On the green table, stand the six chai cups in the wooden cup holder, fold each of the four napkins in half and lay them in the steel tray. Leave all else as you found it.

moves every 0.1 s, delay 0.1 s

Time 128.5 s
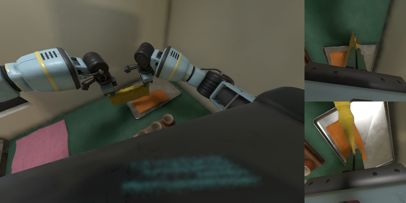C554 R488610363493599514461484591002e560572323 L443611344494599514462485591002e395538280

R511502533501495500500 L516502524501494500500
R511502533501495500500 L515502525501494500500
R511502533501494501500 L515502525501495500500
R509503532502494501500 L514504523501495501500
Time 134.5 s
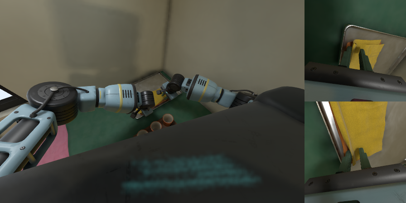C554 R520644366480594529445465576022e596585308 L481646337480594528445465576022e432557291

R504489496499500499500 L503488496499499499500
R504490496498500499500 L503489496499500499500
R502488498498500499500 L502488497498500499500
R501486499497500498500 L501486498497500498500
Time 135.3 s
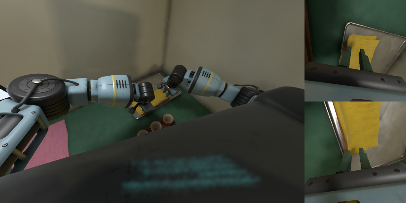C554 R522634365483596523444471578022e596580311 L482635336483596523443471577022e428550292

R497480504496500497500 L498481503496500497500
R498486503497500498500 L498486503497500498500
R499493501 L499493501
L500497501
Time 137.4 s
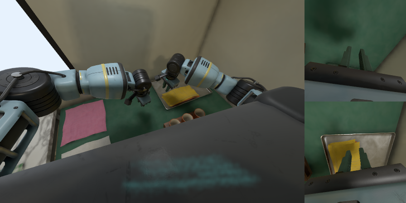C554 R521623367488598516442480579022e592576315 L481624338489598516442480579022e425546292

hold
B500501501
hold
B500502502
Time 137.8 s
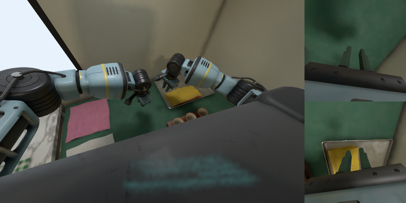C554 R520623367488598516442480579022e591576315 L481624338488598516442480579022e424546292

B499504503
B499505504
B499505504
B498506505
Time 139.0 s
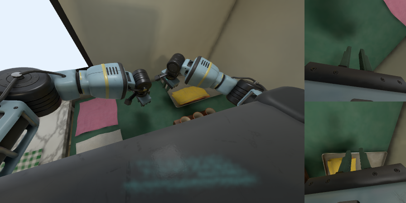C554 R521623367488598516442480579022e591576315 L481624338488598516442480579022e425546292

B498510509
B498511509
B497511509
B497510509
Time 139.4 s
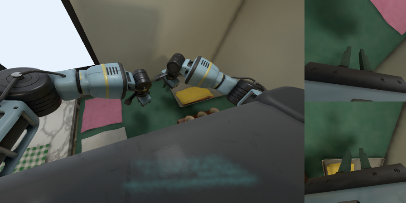C554 R520623367488598516442480579022e591576315 L481624338488598516442480579022e424546292

B497510509
B497510509
B497510509
B498510508
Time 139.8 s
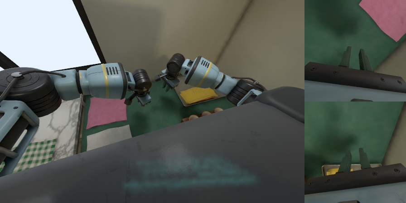C554 R520623367488598516442480579022e591576315 L481624338488598516442480579022e424546292

B498509508
B498508508
B498508507
B498508506
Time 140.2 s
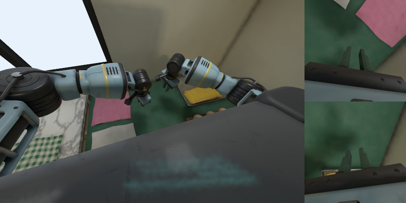C554 R521623367488598516442480579022e591576315 L481624338488598516442480579022e425546292

B498507506
B498506505
B499505504
B499504504
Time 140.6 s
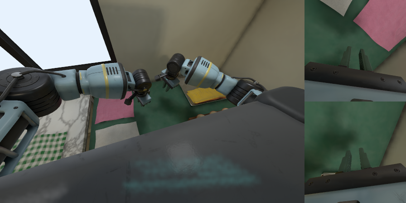C554 R521623367488598516442480579022e592576315 L481624338488598516442480579022e425546292

B499503503
B499503502
B500502502
hold
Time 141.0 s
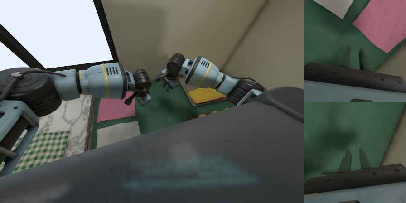C554 R521623367488598516442480579022e591576315 L481624338488598516442480579022e425546292

hold
hold
hold
hold
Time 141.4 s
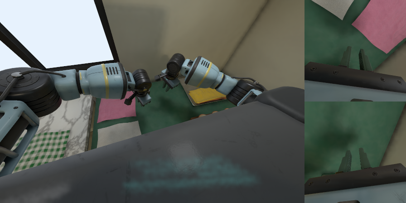C554 R520623367488598516442480579022e591576315 L481624338488598516442480579022e424546292

hold
hold
hold
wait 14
R497500494500501500536 L496500496500501500540
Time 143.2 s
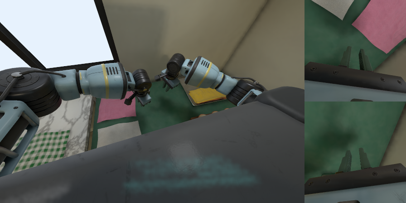C554 R521623367488598516442480579022e591576315 L481624338488598516442480579022e425546292

R493500488499502500500 L491500491499502500500
R487501480498503499500 L485501485498503499500
R483501473498504499500 L481501480498504499500
R480501468498505499500 L476501476498505499500
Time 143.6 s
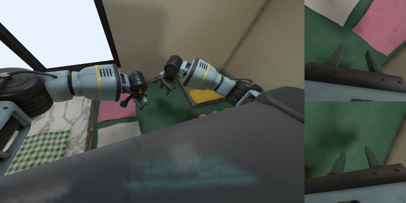C554 R516624360489598514445482582058e590577315 L476625333490598515445482581062e419545291

R478501465498506498500 L474501474497506499500
R478502463497506498500 L474502472497506499500
R477502462497505499500 L474502472497506499500
R477502463497506499500 L473502472497506499500
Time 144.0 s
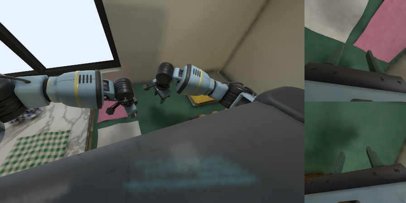C554 R507624345492599512452486586058e585581315 L466625321492599512452486586062e406544286

R477501463497506498500 L473501473497506499500
R477501463497506498500 L473501472497505499500
R477501463497505499500e478505502 L473502472497505499500e472494480
R478502463497505499500e479496506 L474502473497506499500
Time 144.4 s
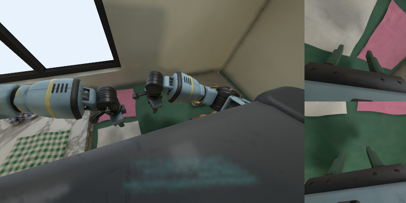C554 R497625329495600508459491591058e576586315 L454626309495599509459490591062e392542278

R478501463497506499500e477492508 L473501473497506499500
R477501463497506499500e475495506 L473502472497506499500
R477502463497506499500e472494506 L473502472497506499500
R478501464497506498500e471491506 L473501473497506499500
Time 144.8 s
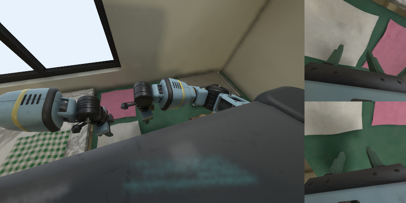C554 R487625313497600504467495594058e566584317 L442626297498600505467494594062e380540268

R478501464497506498500e470495502 L474502473496505499500
R480505467498505499500e473503496 L477505474497505499500
R484509471498504500500e478504496 L481509477498504499500
R489514477e485501498 L487514482
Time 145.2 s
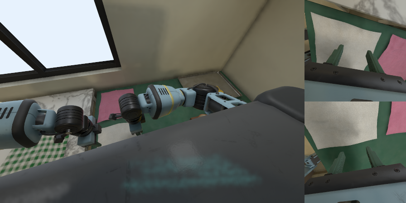C554 R479627298500600501475499597058e554583318 L432628286500600501475499597062e370540256

R494519483499501500500e491503497 L493520485499501500500
R497523487 L497523487
R498525488 L497524488
R498520491 L498520491
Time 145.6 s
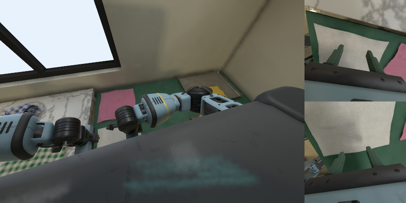C554 R476636291500600500477500597058e549584316 L429637279500600500477500597062e367544251

R499514493 L499514494
R499507497 L500507497
hold
L500500500
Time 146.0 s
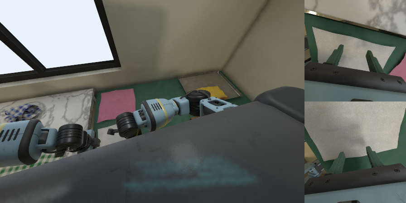C554 R475641288500600500477500597058e548588314 L428642277500600500476500597062e367548250

hold
R501501500 L500501500
R502506502 L499506501
R503511503500501500500 L499511501500501500500
R503513504 L498514501
R502512504500501500500 L498513501500501500500
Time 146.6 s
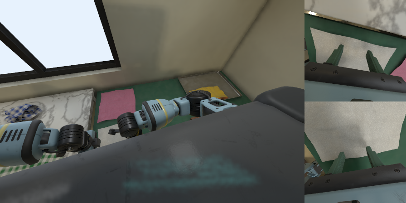C554 R476643289500600500477500597058e549589314 L428643277500600500476500597062e367550250

R502510503 L499510501e501511498
R501507501 L500507501e500511496
R500505500 L500505501e500508498
R500505500 L500505500
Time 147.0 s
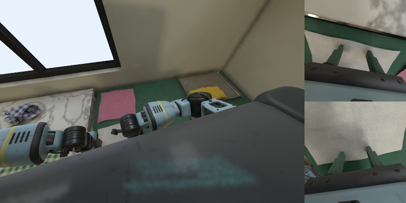C554 R477648290500600500478500598058e551590313 L428649277500600500478500597062e368554250

R500506500 L500505500
R500505501 L500504500
L500504500
hold
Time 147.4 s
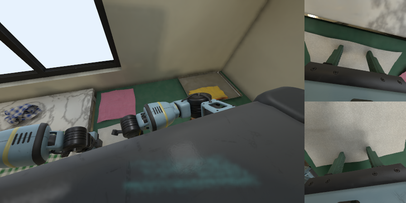C554 R476649290500600500478500598058e551591312 L427650277500600500478500597062e368555250

hold
R500503500500500499497 L500504500500500500497
hold
R500503500500500500497 L500504500501500500497
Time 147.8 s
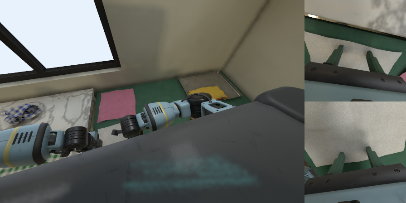C554 R476649290500600500478500598056e550591312 L427650277500600499478501597060e368555250

hold
R500503500500500500497 L500504501500500500497
hold
R500503501500500500497 L500504501501500499497
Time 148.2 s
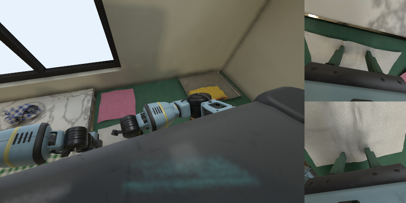C554 R476649290500600500478500598051e550591312 L428650277499600499478501598056e368555250

hold
R500503501500500500497 L499504501500500500497
hold
R500503501500500499497 L499504501501500500497
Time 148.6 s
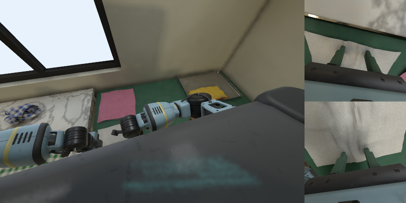C554 R476649290500600500478500597047e550591312 L428650277500600499478501598052e368555250

hold
R500503500500500500497 L499504500500500500497
hold
R501503501500500500497 L499504501501500500497
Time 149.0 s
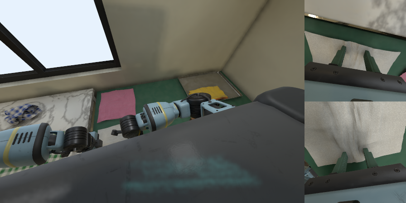C554 R476649290500600500478500597043e550591312 L428650277500600499478501598048e368555250

hold
R500503501500501500497 L499504501500500500497
hold
R501503501500500499497 L499504501501500500497
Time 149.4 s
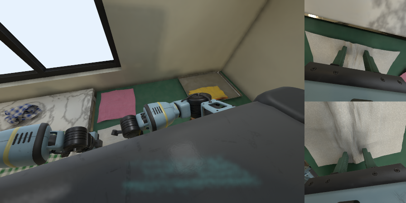C554 R476649290500600500478500598038e550591312 L428650277500600499478501598044e368555250

hold
R501503501500500500497 L499504501500500500497
hold
R501503501500500499497 L499504501501500500497
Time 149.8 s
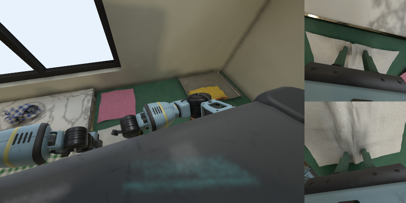C554 R476649290500600500478500598034e550591312 L428650277500600499478501598039e368555250

R500503501500500499500
R500503500500500500497 L499504500500500500497
hold
R501503500500500499497 L499504501500500500497
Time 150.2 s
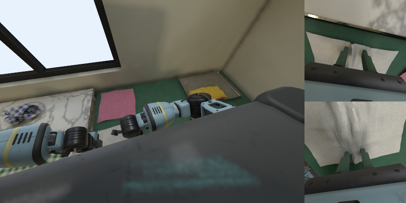C554 R476649290500600500478500597029e550591312 L428650277500600499478501598035e368555250

hold
R501503501500500500497 L499504501501500500497
hold
R500503501500501500497 L499504500500500500497
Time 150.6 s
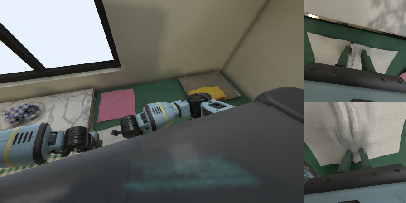C554 R476649290500600500478500597025e550591312 L428650277500600500478500598031e368555250

hold
R500503501500500499497 L499504501500500500497
hold
R501503501500500500497 L499504501500500500497
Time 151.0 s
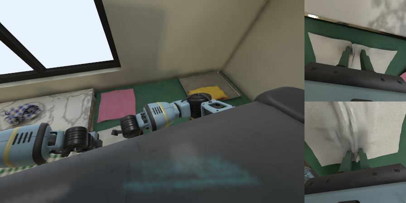C554 R476649290500600500478500598020e550591312 L428650277500600499478501598027e368555250

hold
R501503501500500500497 L500504500500500500497
hold
R501503501500500499497 L500504500500500499497
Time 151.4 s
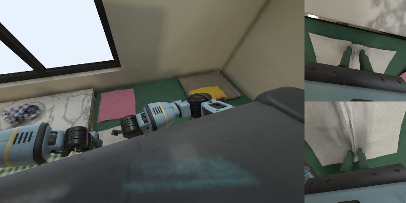C554 R476649290499600500478500598016e551591312 L428650277499600499478501598023e368555250

hold
R500503501500500499497 L499504500500500500497
hold
R501504500500501500497 L500504500500500500497
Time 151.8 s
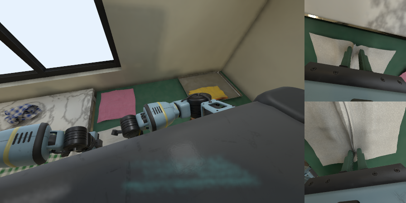C554 R476649290500600500478500597012e550591312 L428650277500600499479500598020e368555250

hold
R501503500500500500497 L499504500500500500497
hold
L499504500500499500497
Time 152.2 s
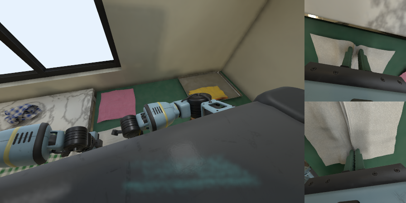C554 R476649290500600500478500598003e550591312 L428650277499600499479500598016e368555250

hold
L499504500500500500497
hold
L499504500500500500497
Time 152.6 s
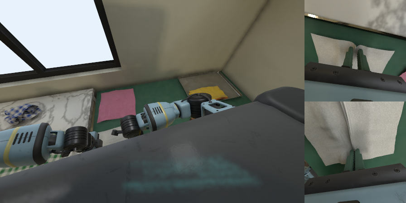C554 R476649290500600500478500598003e551591312 L428650277499600499478500598013e368555250

R500503501500500499497 L499504500500500500496
hold
L499504500500500500497
R500504501500500500505
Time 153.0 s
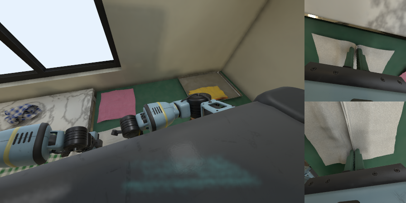C554 R476649290500600500478500598002e550591312 L428650277499600500478500598009e368555250

L500504500500500499497
hold
hold
hold
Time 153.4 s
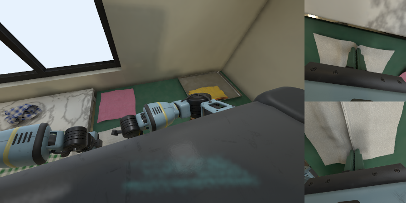C554 R476649290500600500478500597002e550591312 L428650277500600500479500598002e368555250

R500498501 L499498500
R501491501 L499492500500500500505
R500485501 L500486500
R500483500 L500483499
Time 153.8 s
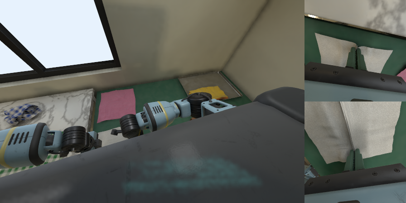C554 R477646290500600500478500598002e551590312 L428647277500600500479500598003e368554249

R500483499 L500483499
R500483500 L500483500
R500483500 L500483500e499488500
R500483500 L500483501
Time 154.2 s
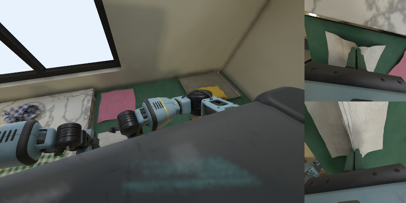C554 R477639290500600500478500598002e550588314 L428640277500600500478500598003e366551247

R501483501 L501484501
R501483502 L501483501
R501480503e498488506 L501480503
R501478504e498485508 L501478504
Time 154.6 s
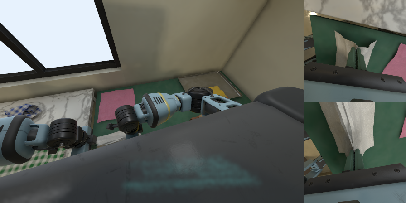C554 R477631291500600500478500598002e549585316 L428632278500600500478500598003e365546247

R501476507e499480510 L501476506
R502476507e499477512 L502476507
R502477509e501478511 L502477509
R503481511 L503481510
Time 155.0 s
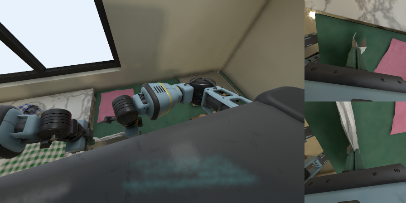C554 R477621293500600500478500597002e549577321 L429622281500600500478500598003e365540247

R504484517501500500500 L504484517501500501500
R505489524502500500500 L506489524502500501500
R507493530503500500500 L507493531503500501500
R508496533503500501500 L508496534503500500500
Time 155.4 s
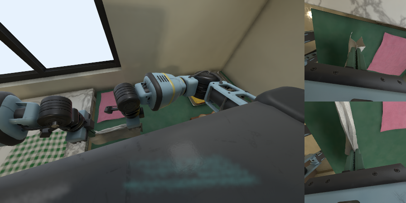C554 R479615302500600502478498597002e552571323 L431616289499600502478498598003e367537251

R508497535503500501500 L508497534503500500500
R507497535504500501500 L508497534504500501500e515496520
R507497535504500501500 L508497534504500501500e515495520
R508497535504500501500 L508496535504500501500
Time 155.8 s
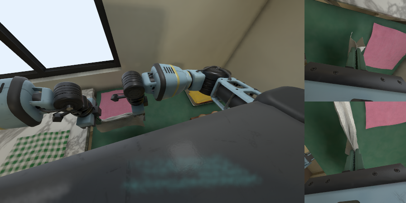C554 R482613317499600507478493597002e558567325 L434614304498600507478493597003e373536260

R508497534503500501500 L508497535503500500500
R507495534503500501500 L508496535503500500500
R508497534503500500500 L508497534503500501500
R508497534504500500500 L508497534504500501500
